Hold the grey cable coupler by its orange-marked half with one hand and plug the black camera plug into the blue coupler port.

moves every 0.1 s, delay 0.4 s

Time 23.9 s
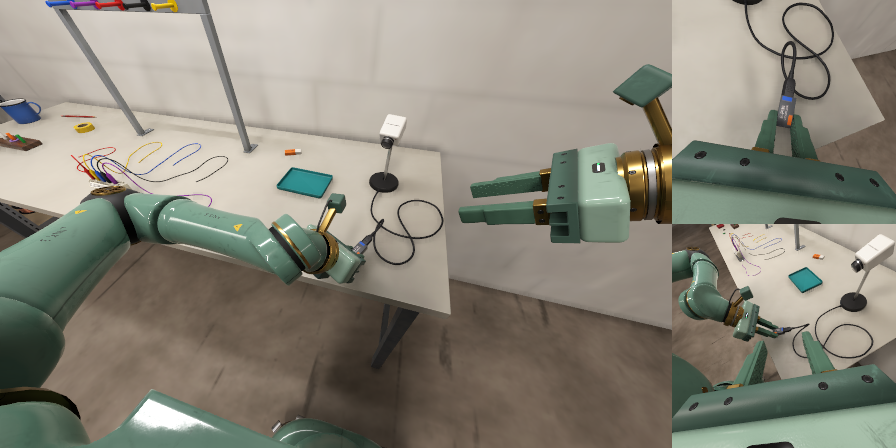C547 R545552309433558547558500581050e619571247 L510598322547574548571500430020e414563312

L498510517495504507500
L498519515495503506500
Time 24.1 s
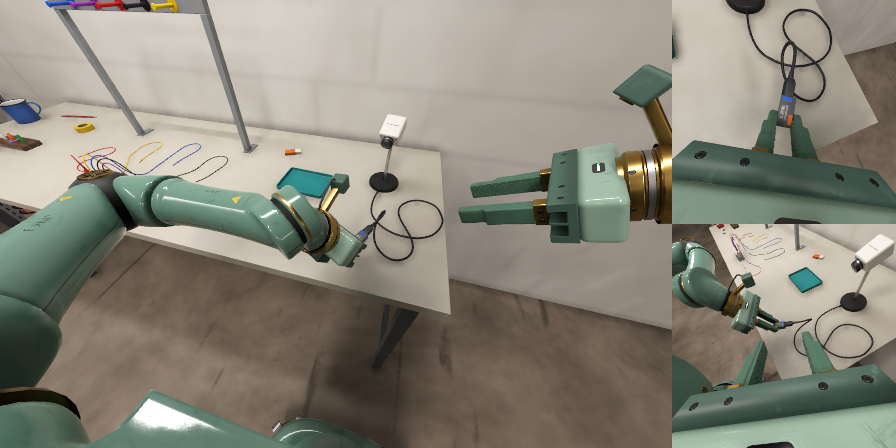C547 R545552309433558547558500581050e619571247 L510592325545578544569500428020e414557314

L498525512496502504500
L499526509498502503500
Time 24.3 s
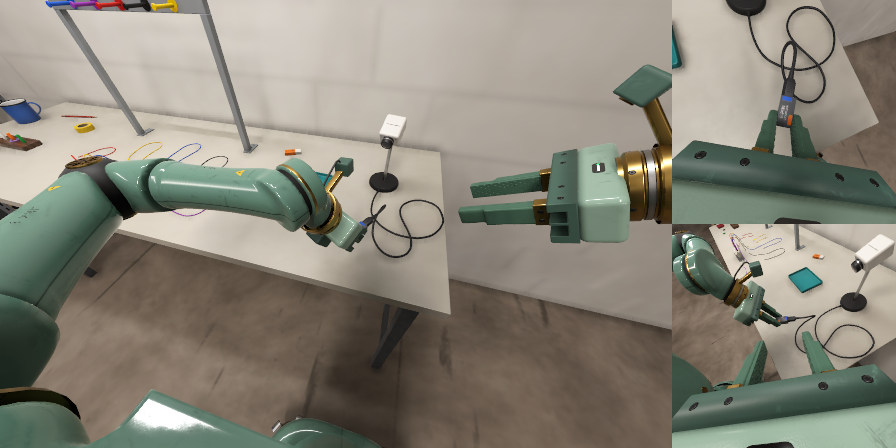C547 R545552309433558547558500581050e619571247 L509590329542582539567501426020e415552315

L499523505499502502500
L499518502
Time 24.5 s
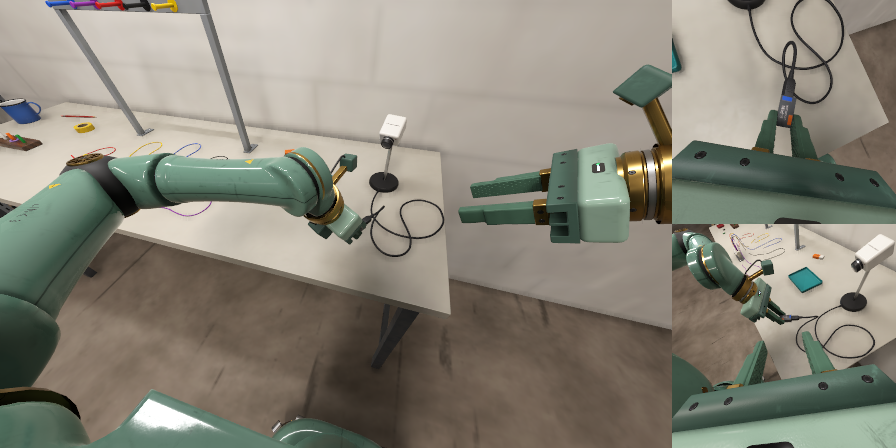C547 R545552309433558547558500581050e619571247 L509593333539586534565501424020e415551315

L499513501500500501500
L499509501
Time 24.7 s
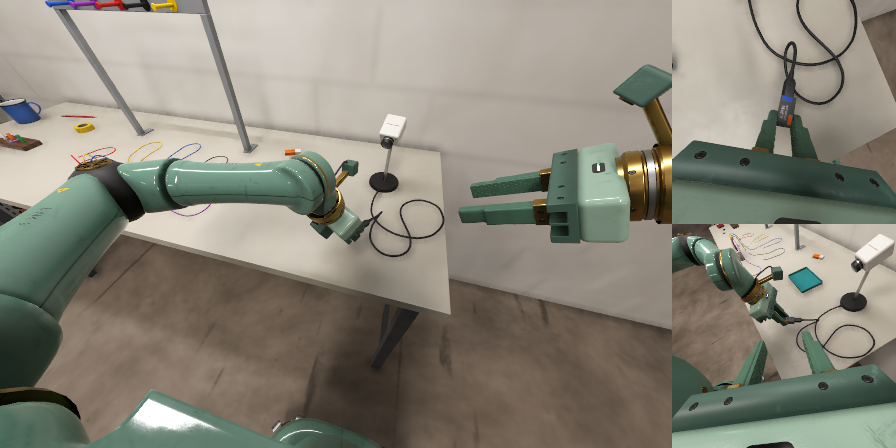C547 R545552309433558547558500581050e619571247 L509599335537588531564500423020e416553315

L500505500
hold
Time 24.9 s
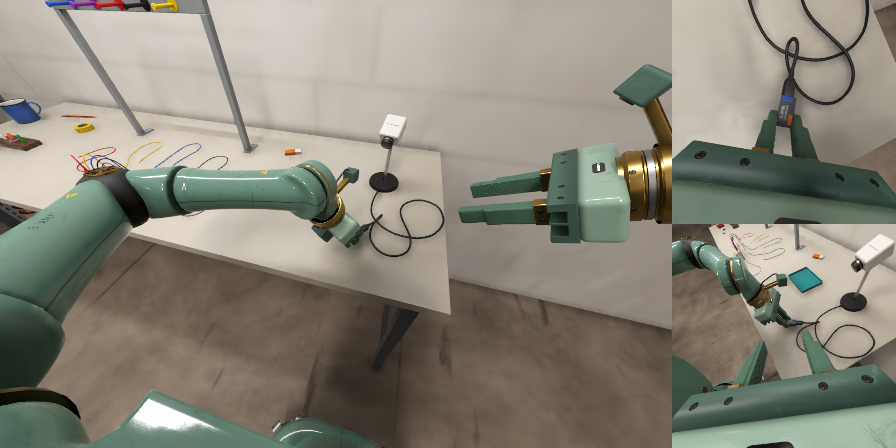C547 R545552309433558547558500581050e619571247 L509604336536588529562500422020e417556315

hold
L500499499499500500510
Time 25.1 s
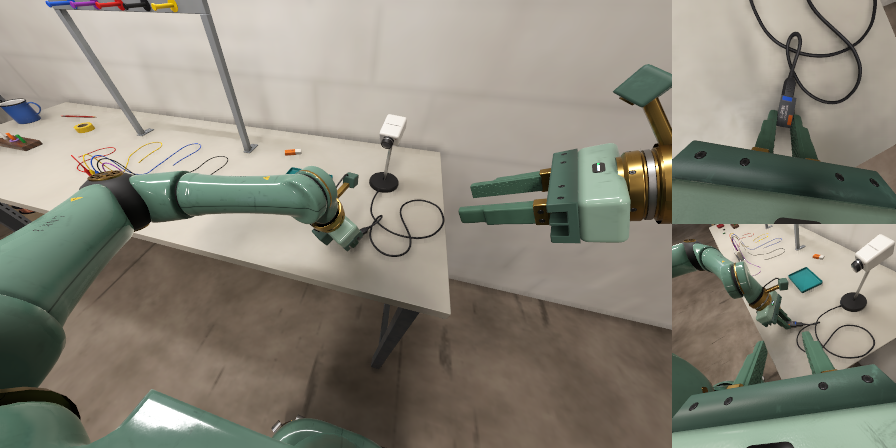C547 R545552309433558547558500581050e619571247 L508607336536589530562501422020e417558314

L500500499499500500507
hold
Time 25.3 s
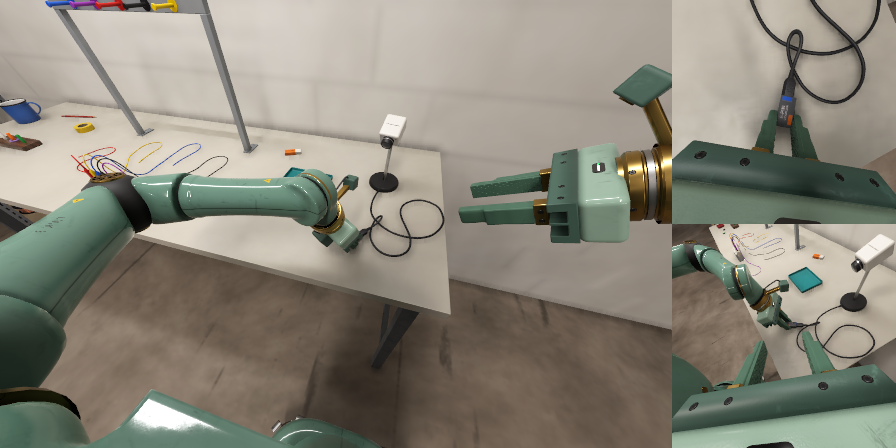C547 R545552309433558547558500581050e619571247 L508607336536589530563501422020e417558314

L500499500
hold
hold
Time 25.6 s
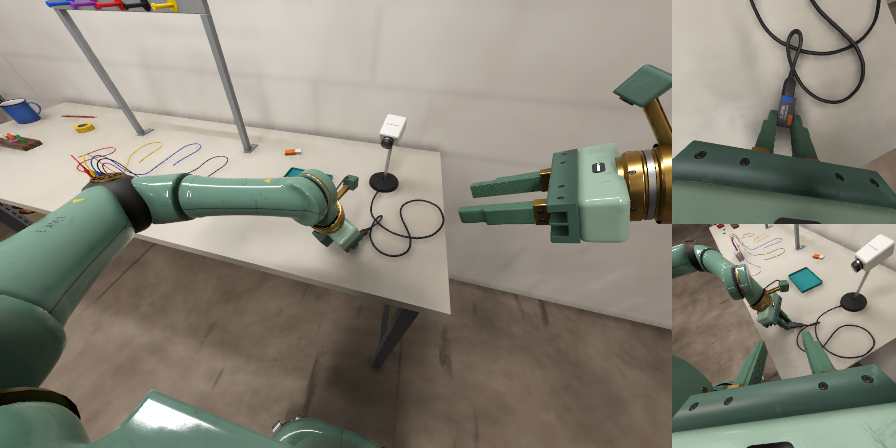C547 R545552309433558547558500582050e619571247 L508607336536589529562500422029e417558314

hold
hold
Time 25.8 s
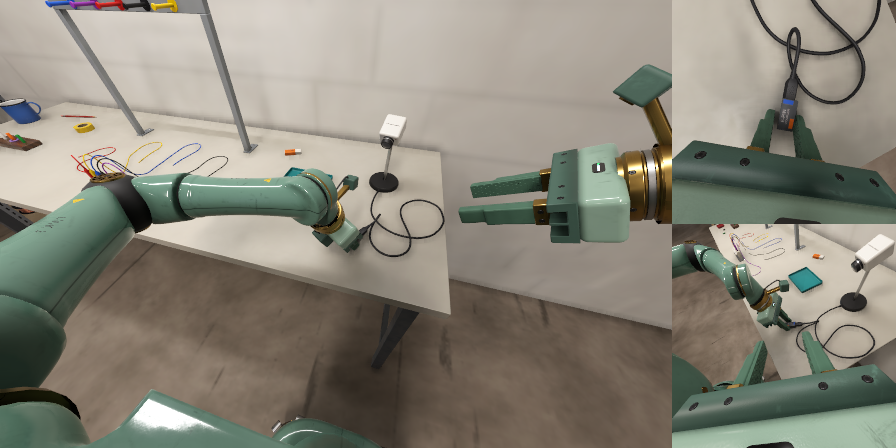C547 R545552309433558547558500582050e619571247 L508608336536589529562500422027e417558314

L500500499500500500527
hold
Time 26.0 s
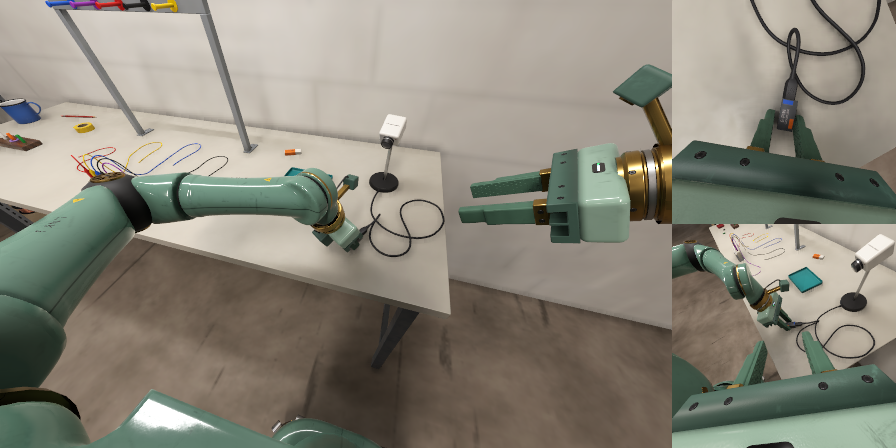C547 R545552309433558547558500582050e619571247 L508607336536589529562500422027e417558314

hold
hold
L499495500
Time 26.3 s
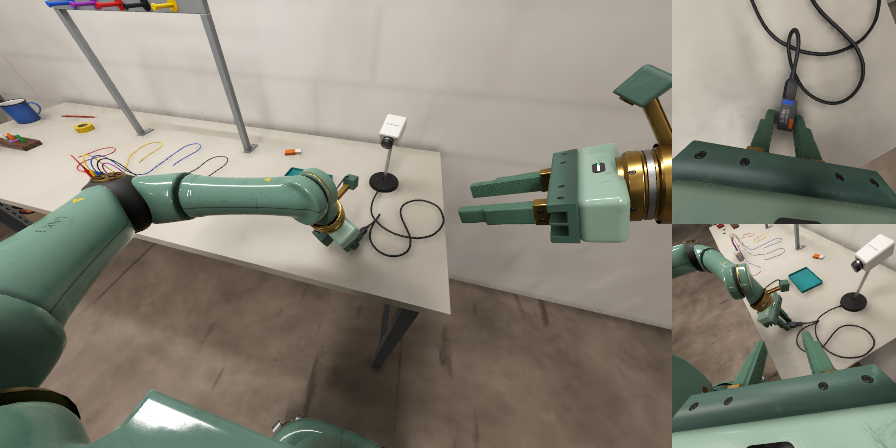C547 R545552309433558547558500582050e619571247 L508607336536589529563500422027e417558314

L498487499
L497478497
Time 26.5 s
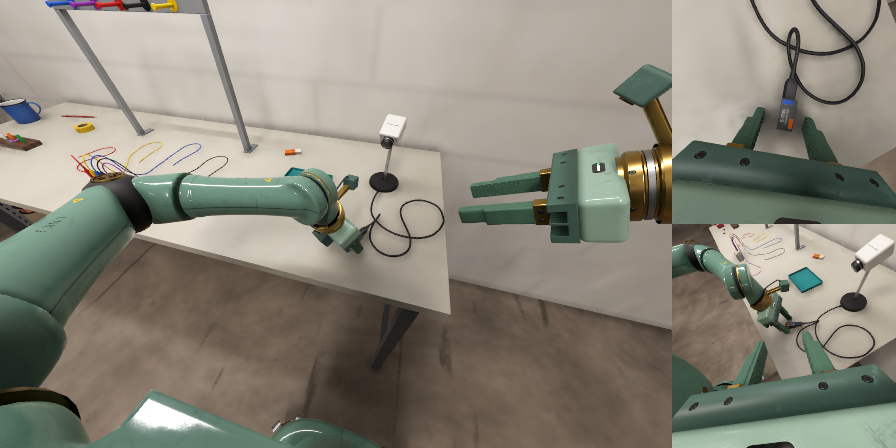C547 R545552309433558547558500582050e619571247 L508608336536589529563500422054e417558314

L495471496
L493467495
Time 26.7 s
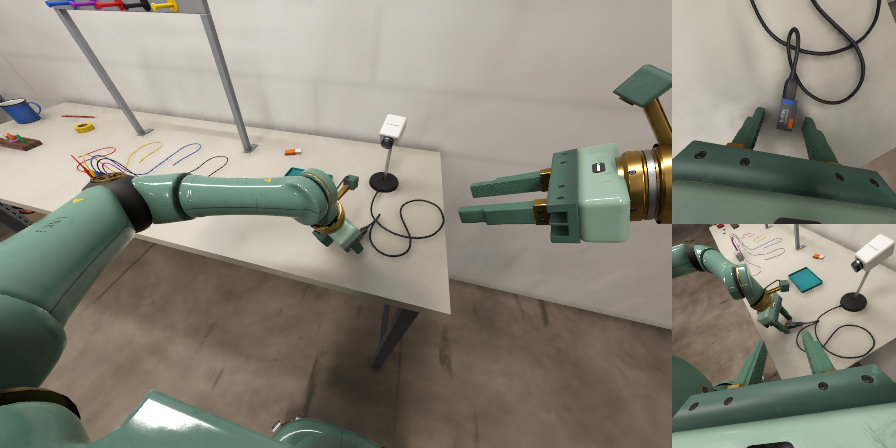C547 R545552309433558547558500582050e619571247 L508607336536589529562500422054e417558314

L493466494
L493465494
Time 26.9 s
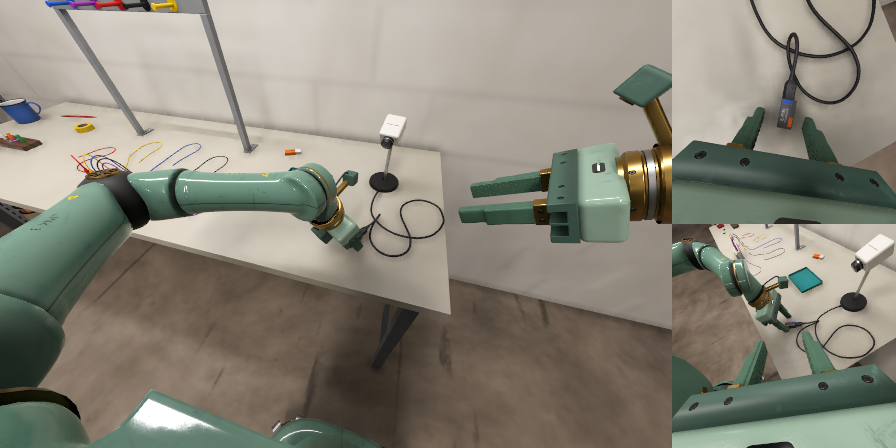C547 R545552309433558547558500582050e619571247 L508604336536589529562500422054e417557315

L492466494
L493471494
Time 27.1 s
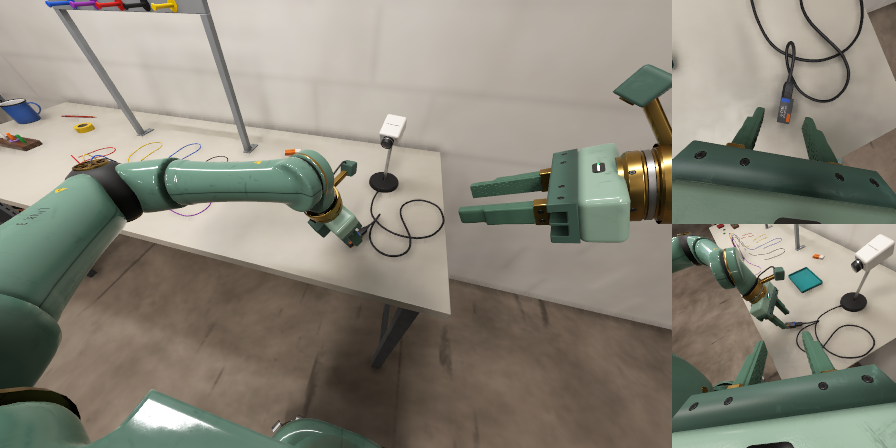C547 R545552309433558547558500582050e619571247 L507597335536589529563500422054e415553315

L494478495
L496486497500500501500
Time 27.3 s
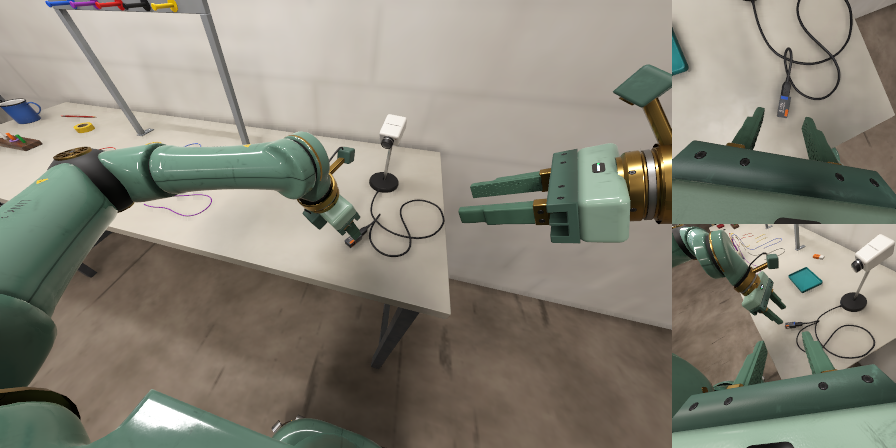C547 R545552309433558547558500582050e619571247 L505589334536589529563500422054e414549315

hold
hold
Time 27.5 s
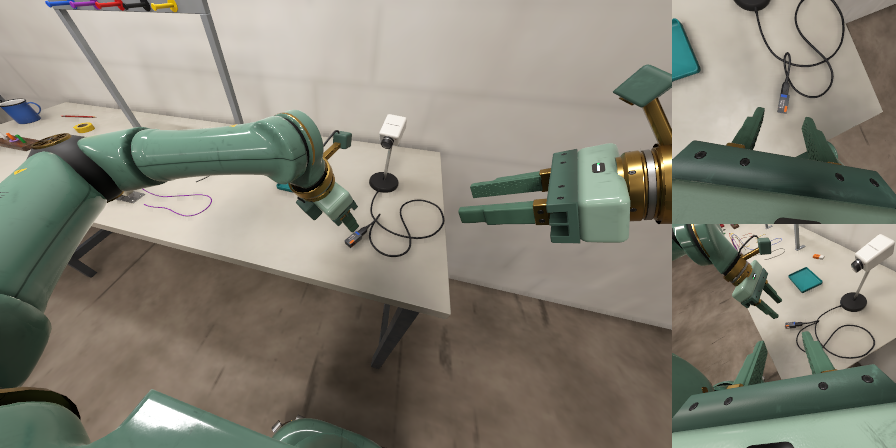C547 R545552309433558547558500582050e619571247 L504582332536589529563500422054e413544315

hold
hold
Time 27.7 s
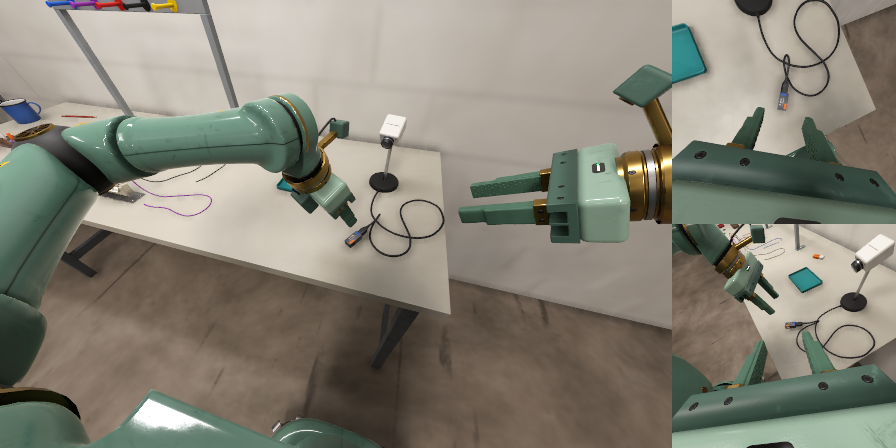C547 R545552309433558547558500582050e619571247 L502578332536589529562500422054e412541315

hold
hold
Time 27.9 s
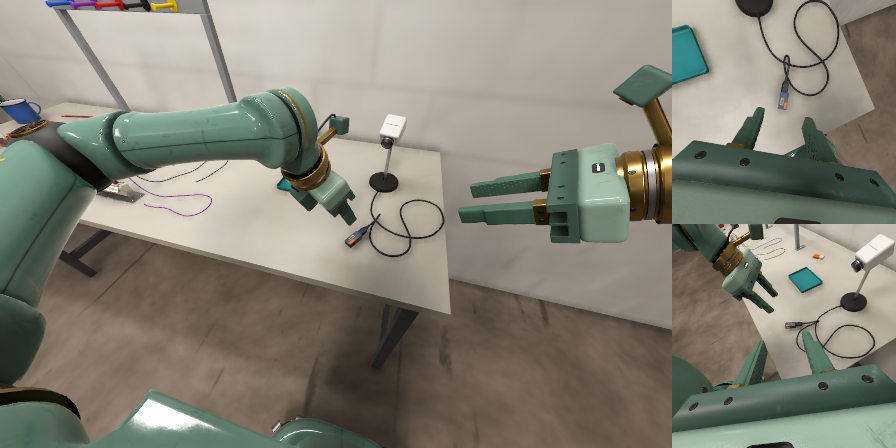C547 R545552309433558547558500582050e619571247 L502577331535589529562501422054e412540315

hold
hold
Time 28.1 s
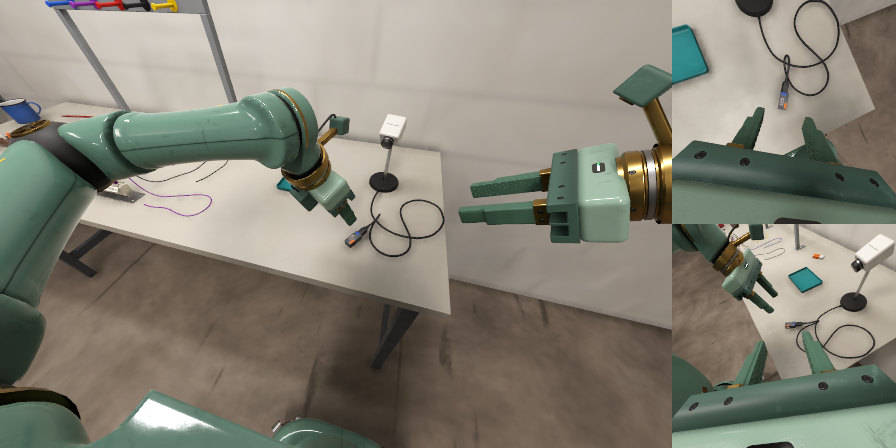C547 R545552309433558547558500582050e619571247 L502577331535589529562501422054e412540315

hold
hold
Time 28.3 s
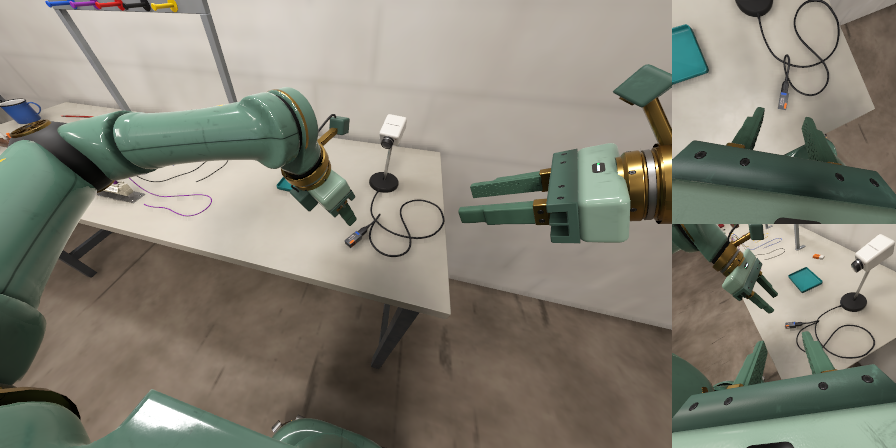C547 R545552309433558547558500582050e619571247 L502577332535589529562501422054e412540315

hold
hold
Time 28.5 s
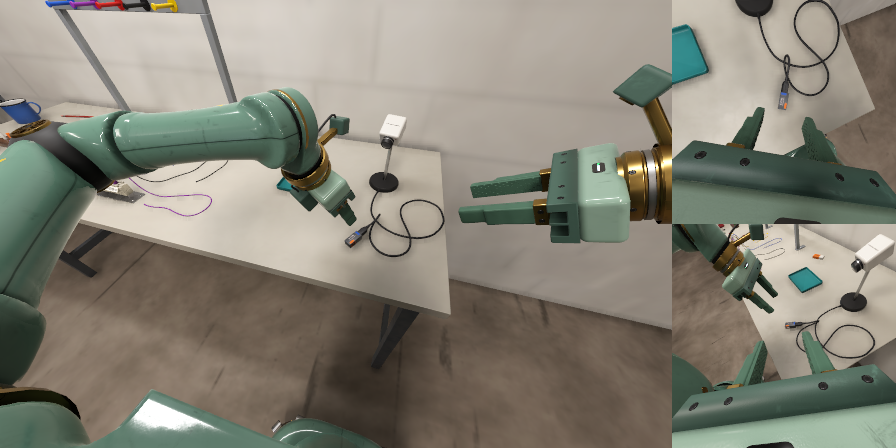C547 R545552309433558547558500582050e619571247 L502577332535589529562501422054e412540315

done
